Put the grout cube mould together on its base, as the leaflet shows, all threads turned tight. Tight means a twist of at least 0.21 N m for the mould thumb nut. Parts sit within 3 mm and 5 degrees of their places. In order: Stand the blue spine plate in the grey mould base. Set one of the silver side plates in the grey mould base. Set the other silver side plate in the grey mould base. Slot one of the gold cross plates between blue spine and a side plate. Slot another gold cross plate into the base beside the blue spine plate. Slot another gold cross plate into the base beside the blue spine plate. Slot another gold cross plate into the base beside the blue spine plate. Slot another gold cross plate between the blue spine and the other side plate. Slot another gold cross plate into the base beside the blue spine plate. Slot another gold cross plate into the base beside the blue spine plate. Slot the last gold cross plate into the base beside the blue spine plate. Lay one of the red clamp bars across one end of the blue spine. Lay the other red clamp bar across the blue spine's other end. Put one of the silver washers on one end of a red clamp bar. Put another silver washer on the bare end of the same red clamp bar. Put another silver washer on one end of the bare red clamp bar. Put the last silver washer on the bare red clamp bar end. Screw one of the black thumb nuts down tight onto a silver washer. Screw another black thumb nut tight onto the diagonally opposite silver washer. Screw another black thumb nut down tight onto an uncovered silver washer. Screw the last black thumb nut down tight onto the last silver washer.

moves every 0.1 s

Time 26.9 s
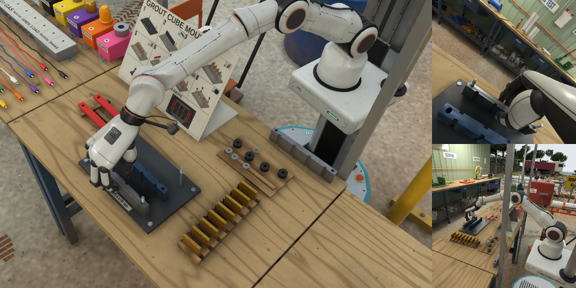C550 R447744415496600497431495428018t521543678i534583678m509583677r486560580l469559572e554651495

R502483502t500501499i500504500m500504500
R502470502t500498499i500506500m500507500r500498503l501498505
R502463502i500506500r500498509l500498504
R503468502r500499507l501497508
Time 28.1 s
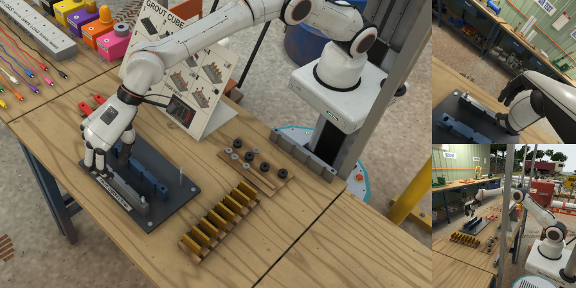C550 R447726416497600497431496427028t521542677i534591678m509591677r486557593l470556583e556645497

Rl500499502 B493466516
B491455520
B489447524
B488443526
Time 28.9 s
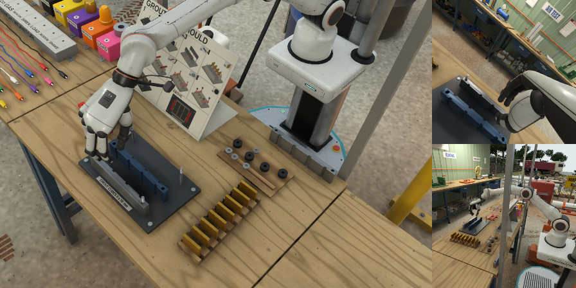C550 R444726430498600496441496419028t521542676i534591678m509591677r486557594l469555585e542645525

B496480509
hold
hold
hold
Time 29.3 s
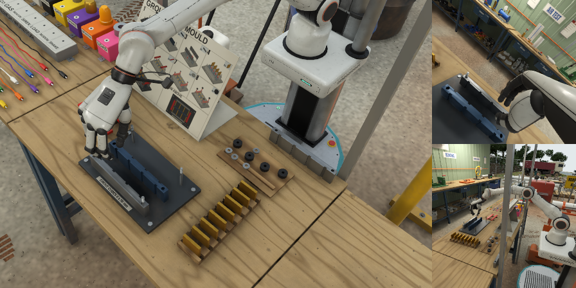C550 R444726432498600496443496418028t521542676i534591678m509591677r486557594l469555585e540645528

hold
hold
R510500502
R521501503
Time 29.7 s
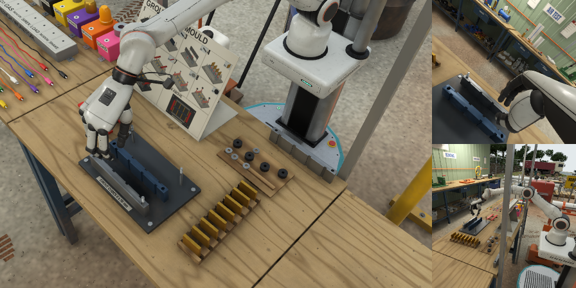C550 R445726432498600496443496418028t521542676i534591678m509591677r486557594l469555585e541643528

R536501505500501500500
R548501506500502500500
R558502507501502500500
R561503508501502499500
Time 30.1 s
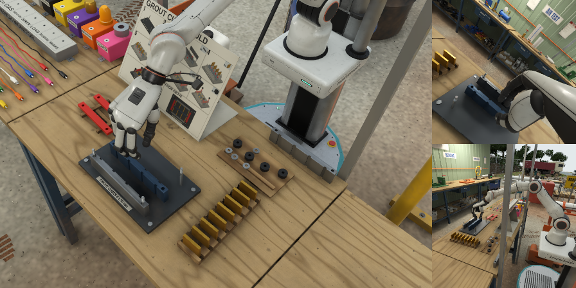C550 R465727435497600496441495420028t521542676i534591678m509591677r486557594l469555585e554628533

R562504508
R564504508501501499500
R563503507502502499500
R562503507
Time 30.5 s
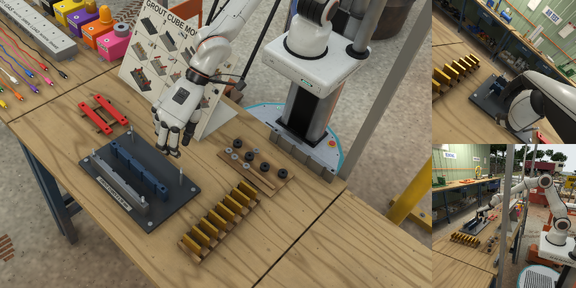C550 R492729439496600496438495422028t521542676i534591678m509591677r486557594l469555585e569616540

R560503507501501498500
R559504508501502498500
R557504507501502499500
R555503507501502499500
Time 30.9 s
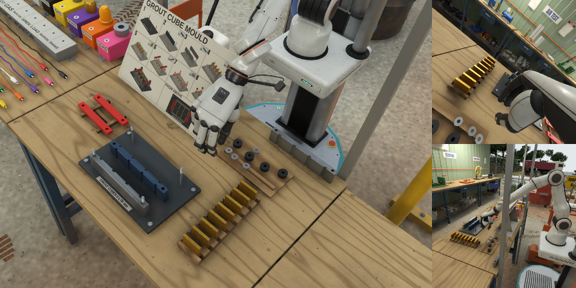C550 R517731443497600497436495423028t521542676i534591678m509591677r486557594l469555585e582609546

R557503507
R561504507501502499500
R562504507501502499500
R563504507501502499500
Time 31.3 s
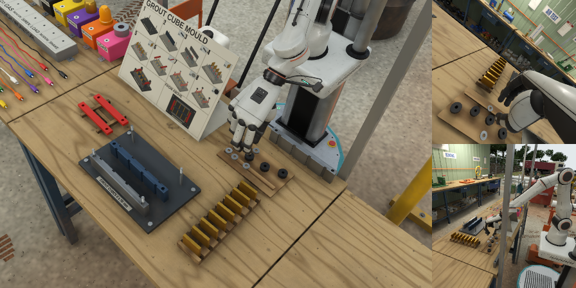C550 R543732447497600497434496425028t521542676i534591678m509591677r486557594l469555585e592606554

R563505508501502499500
R563505508501502499500
R560504507
R554504506501501498500
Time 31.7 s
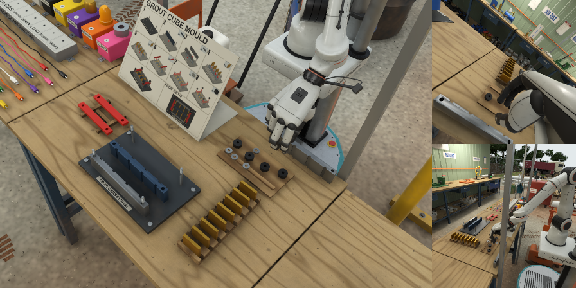C550 R571734452497600497432496427028t521542676i534591678m509591677r486557594l469555585e598604560

R541506505501501498500
R524510503
R509510501
R502505500
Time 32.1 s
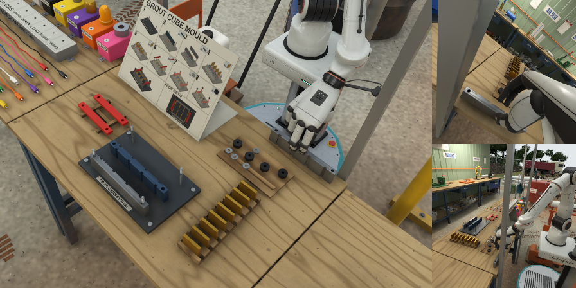C550 R583738454497600498431497427028t521542676i534591678m509591677r486557594l469555585e600604559

hold
R499499500
hold
hold
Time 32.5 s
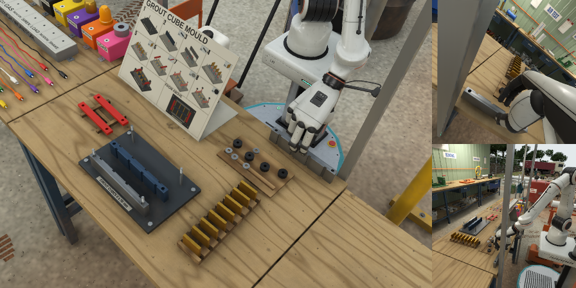C550 R583738453498600498431498427028t521542676i534591678m509591677r486557594l469555585e600605558

hold
R499500501
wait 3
R500506501
R500512501
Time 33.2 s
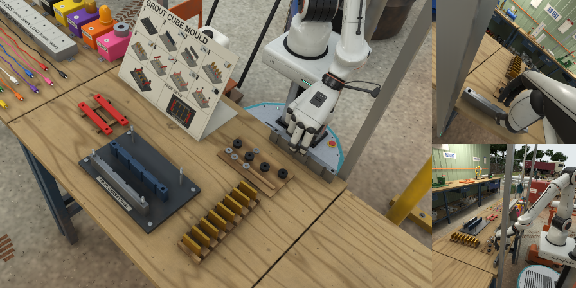C550 R583739453498600498431497427028t521542676i534591678m509591677r486557594l469555585e600605557

R500516501
R500516501
R500515501
R500512501
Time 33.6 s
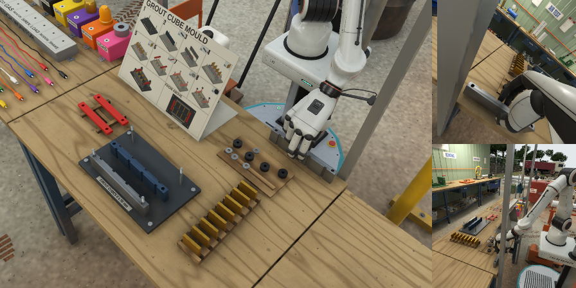C550 R583746453498600499431498427028t521542676i534591678m509591677r486557594l469555585e600606551

R499506501
R499501501
hold
hold
Rt500503500i500499500m500498500
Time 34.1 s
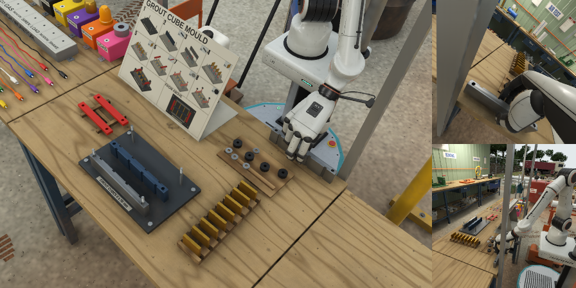C550 R583748453498600498431498427028t521542676i534591678m509591677r486557594l469555585e600607550

Rt500505500i500497500m500496500
hold
Rt500504500i500496500m500496500
Rt500504500i500496500m500496500
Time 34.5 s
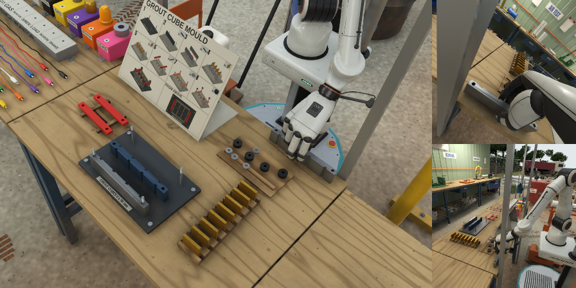C550 R583748453498600498431498427019t521547677i534588678m509587677r486557594l469555585e600607550

Rt500504500m500496500
Rt500499500i500496500m500496500
Rt500501499i499501500m501500500
Rt501512497i499496499m500496498r500500498l501501498
Rt503524493i498492497m499491496r500500496l501501496
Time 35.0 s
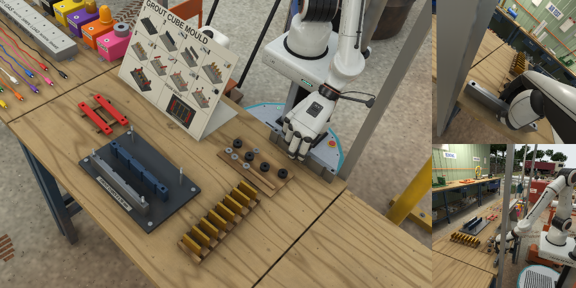C550 R583748454498600498431498427014t521549676i534584678m509584678r486557593l470556584e600607550

Rt503531489i498487495m499487494r500500496
Rt503529489r500500496l501501496
Rt503529489i498487496m499486494r500500496l501501496
R499496501r500500496
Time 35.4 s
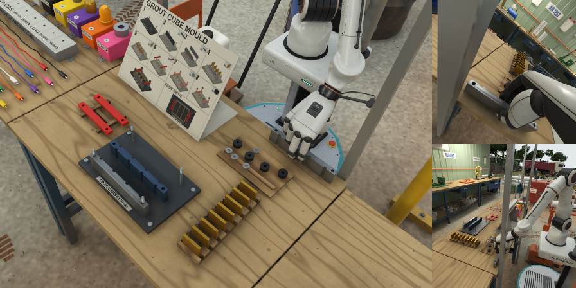C550 R583748454498600499431498427012t521551676i534584678m509584678r486557587l470557578e600607550

R499492501r500501496l500501497
R499487500r500501496l500501497
R500481500
R500474500i497486495r499501496l500501497
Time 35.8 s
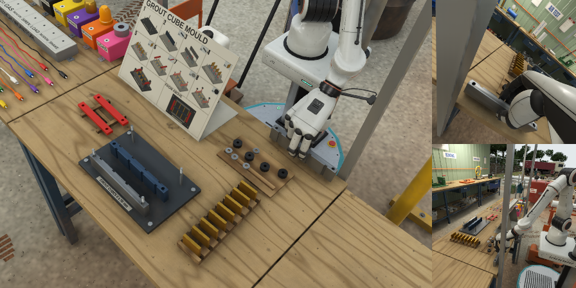C550 R583744454498600499431498427012t521551676i534584678m509584678r486558583l470558575e600606553

R499471501
R493463500
R485463499r500502498l500501499
R470472498
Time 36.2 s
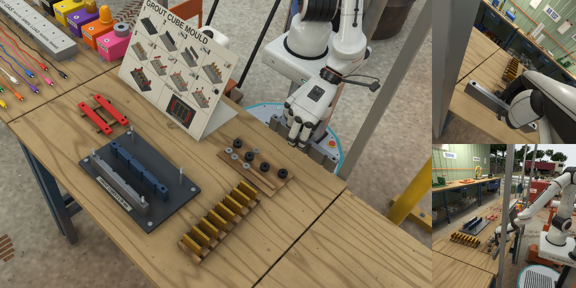C550 R578732453498600498431498427012t521550676i533584678m508584678r486560580l469560573e599604562

R454482498
R444486497
R441488497
R439488496
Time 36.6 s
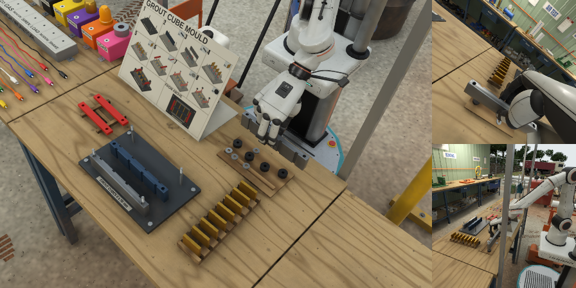C550 R554728450499600499432499427012t521550676i533584678m508584678r486560580l469560572e596604561

R441488496499501501500
R440487497
R441487497
R440486497
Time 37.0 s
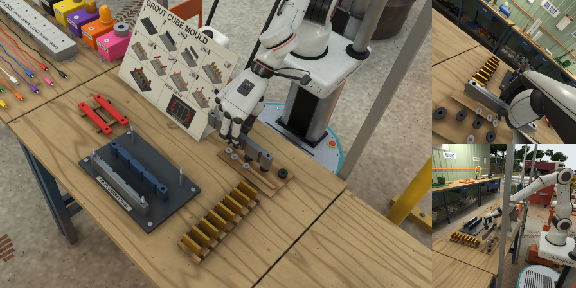C550 R528726447500600499431499428012t521550676i533584678m508584678r486560580l469560572e589606554

R440487497
R440487496
R440487496
R440486496
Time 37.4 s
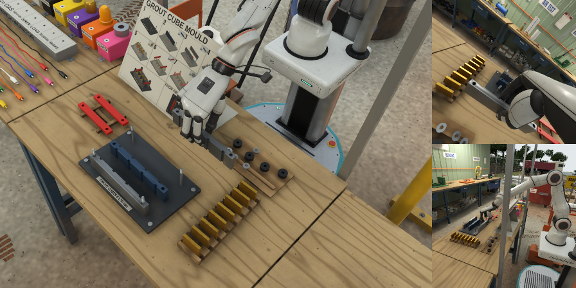C550 R501723444500600499431499428012t521550676i533584678m508584678r486560580l469560572e578610546

R440486497
R442487497
R446488497
R458491497499500502500
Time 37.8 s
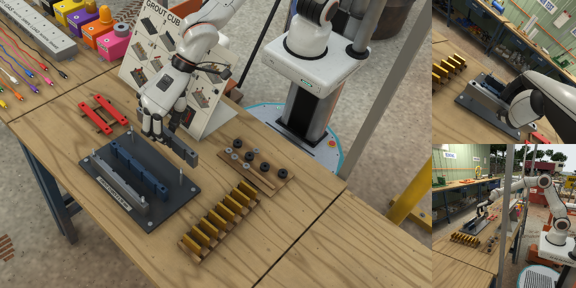C550 R477720442500600499431499428012t521551676i533584678m508584678r486560580l469560572e565618540

R471494498
R487498499
R497500500
R501498500
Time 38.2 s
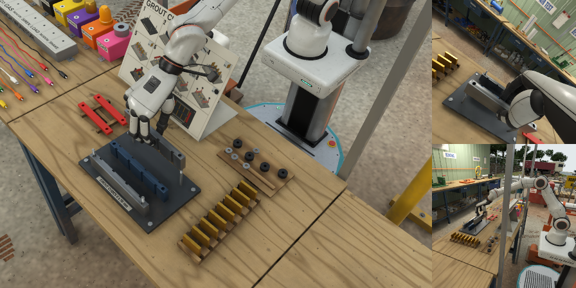C550 R471722441499600499431498428012t521550676i533584678m508584678r486560580l469560572e560621537

hold
hold
R501494501
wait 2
R502493501
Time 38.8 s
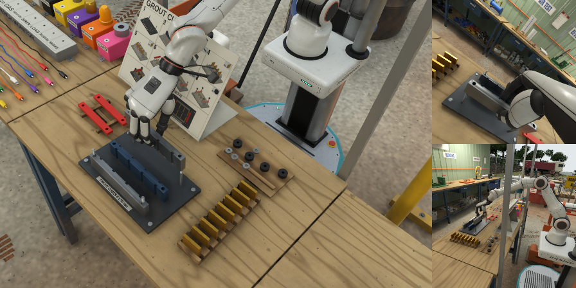C550 R471723441498600498431497428012t521550676i533584678m508584678r486560580l469560572e560621537

hold
hold
hold
R501495501
R502497502499499501500
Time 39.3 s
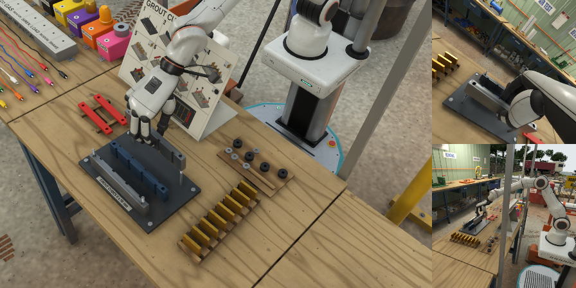C550 R471722441498600498431497428012t521550676i533584678m508584678r486560580l469560572e561621537

R503499502499498502500
R501500502
R501500501
R500500501
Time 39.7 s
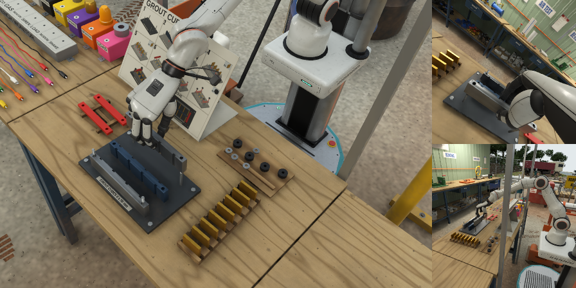C550 R472725441497600497432496426012t521550676i533584678m508584678r486560580l469560572e561621537

R501499501
R501499501
R501500501
R501500501
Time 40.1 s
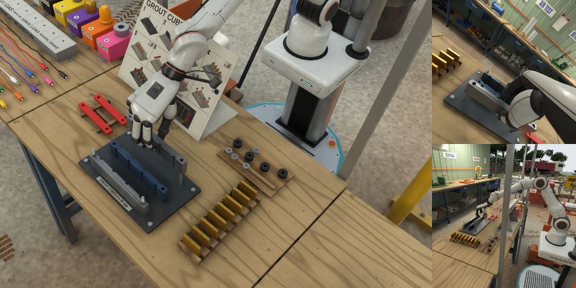C550 R472728441497600497432496426012t521550676i533584678m508584678r486560580l469560572e560622537

R501500501
R500499501
R500500501
R501499502
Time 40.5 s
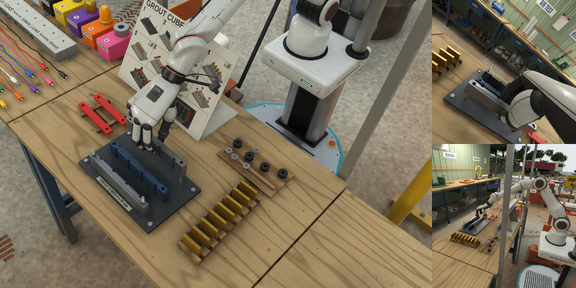C550 R472730441497600497432496426012t521550676i533584678m508584678r486560580l469560572e559622536

R501496502
hold
hold
hold
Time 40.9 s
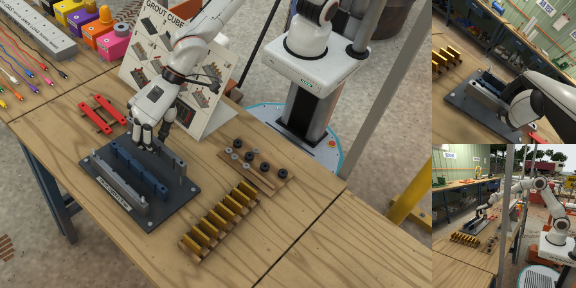C550 R472730441497600497432496426012t521550676i533584678m508584678r486560580l469560572e559622536

R501502501
R501510501
R501517501
R501517501
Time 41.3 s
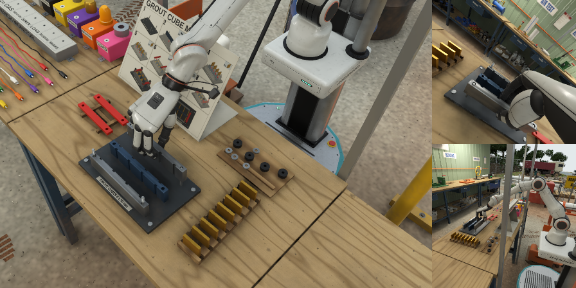C550 R472738441497600498432496426012t521551676i533584678m508584678r486560580l469560572e558624535

R501515502
R501511502
R502507503
R503503503
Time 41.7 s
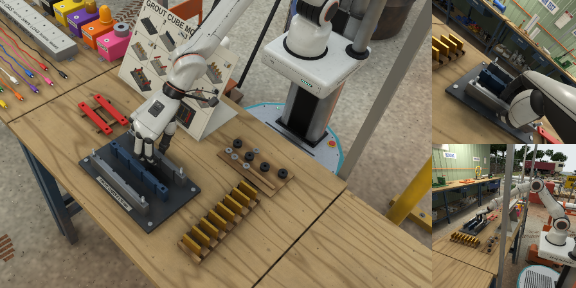C550 R472744441496600497432496426012t521551676i533584678m508584678r486560580l469560572e556627533

hold
hold
R503503503t502521492i499489496m500489494r500501500
Rt501507498i500496499m500496498
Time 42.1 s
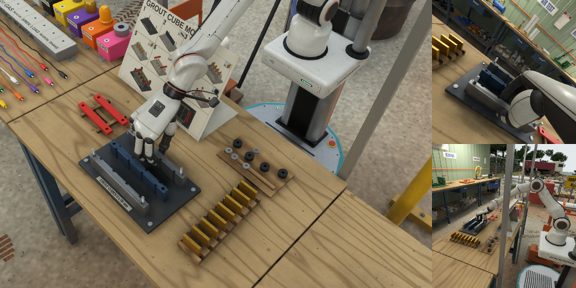C550 R472744442496600497432495426013t521551676i533585678m509585678r486561580l469560572e556627533

Rt500499500i500501500m500501500r500499500
R502500502i499501500m499501500r500499500
R503492502t500498500i499502500m500501500
R502482502t500498500i500502500m500502500
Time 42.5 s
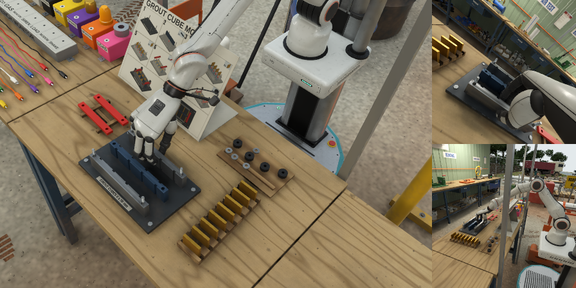C550 R472742442496600497432495426018t521549676i533588679m509588679r486560580l469560572e556626533

R501468502t500494500i500504499m500504499r500500502l500499502
R501461502t500494500i500505499m500505499r500497504l500500504
R501465501t500495500m500503499r500498508l500498505
R501476501i501500500l501497508
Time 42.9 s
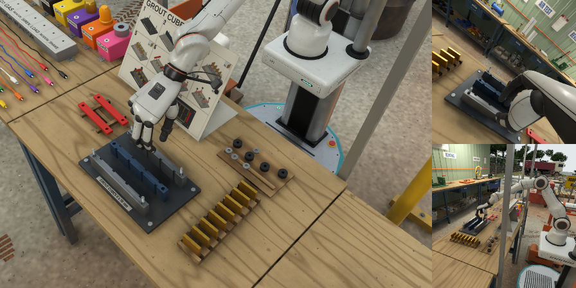C550 R472728442496600497432495427029t521543676i533593678m509592678r486557586l469558577e560621537

R501489501m500499500r500500504
Rr500500503l501498504
R500499501r500500503l501500502
Rr500500503l501500502
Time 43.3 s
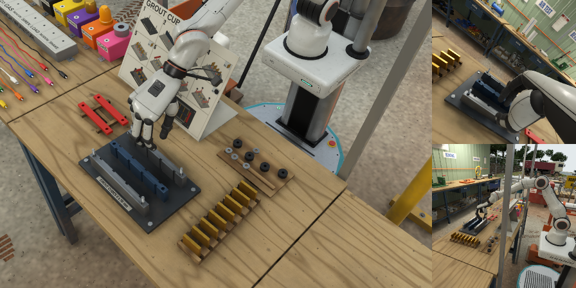C550 R472726442496600497432496426028t521542676i534591678m509591678r486557591l470556583e561621537

Rr500500503
Rr499500503
Rt500498500i500503501m500499500
Rt500486503i499517504m499491494r500500501
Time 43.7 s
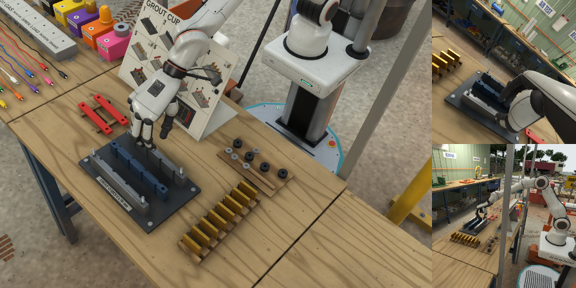C550 R472726442497600497432496426030t521541677i534594679m509590677r486557594l470556584e561621537

Rt500466503i497537503m499474467
Rt501457501i492543499m500472444
Rt500460496i493537495m502485442
Rt500475495i491520495m501496469
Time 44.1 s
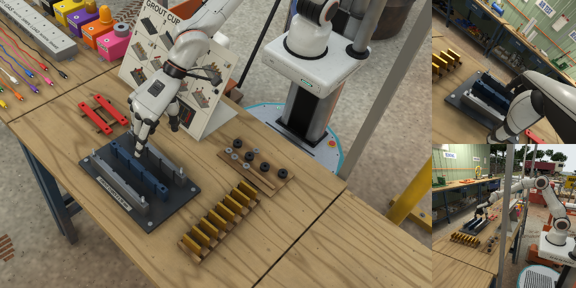C550 R472726442497600497432496426090t521492677i526645678m509561614r486557594l470556584e561621537

Rm500499489
Rt500495499m500501495
hold
hold
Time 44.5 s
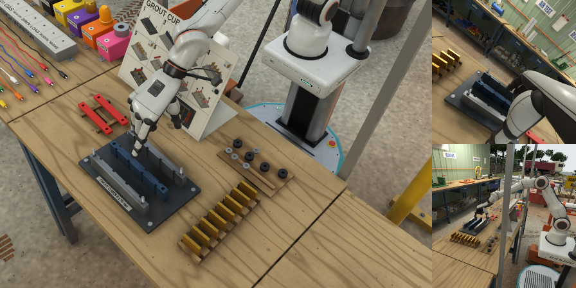C550 R472726442497600497432496426099t521484675i521646677m509562606r486557594l470556584e561621537

B503501500
B512501500
B525501500
B540501499
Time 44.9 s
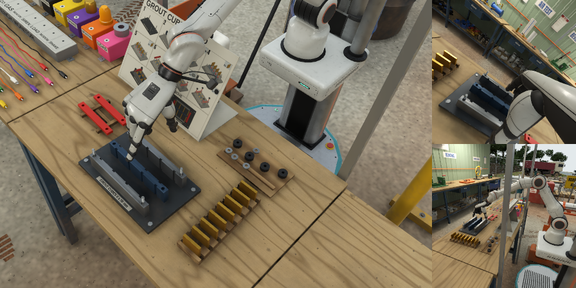C550 R468726437496600497432495427099t521484675i521646677m509562606r486557594l470556584e558621533

B551501499
B557502499
B557502499
B554502498
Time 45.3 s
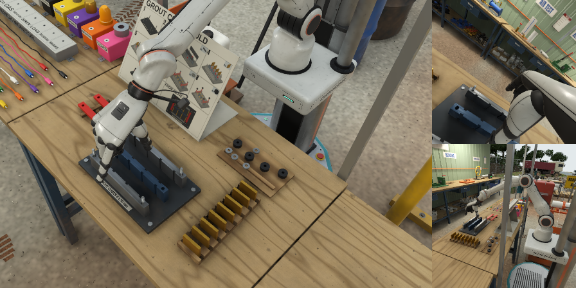C550 R450726418496600497432496427099t521484675i521646677m509562606r486557594l470556584e542621516

B547501499
B535501499
B522500500
hold
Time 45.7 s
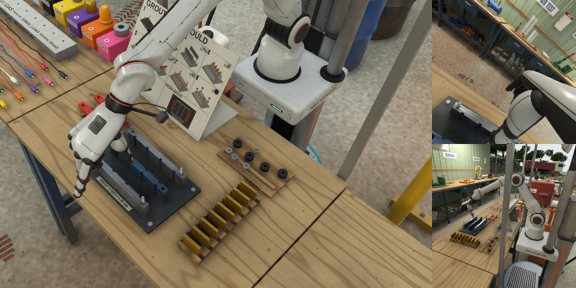C550 R441726409497600498432496427099t521484675i521646677m509562606r486557594l470556584e531621504

hold
hold
hold
hold
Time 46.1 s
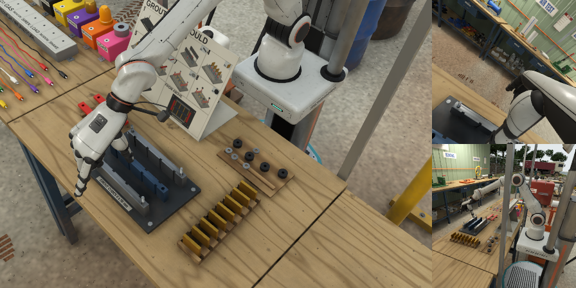C550 R441726409497600497432496427099t521484675i521646677m509562606r486557594l470556584e531621504

hold
hold
hold
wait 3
R505499501t500507501i500497501
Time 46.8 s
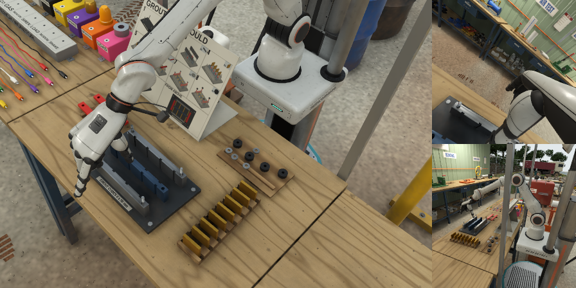C550 R442726409497600497432496427099t521485675i521646677m509562606r486557594l470556584e530621504

R510500501t500513501i500491501
R517500501t500515501i500488501
R523500502t500513500i500488500
R529500502t500513500i500489500
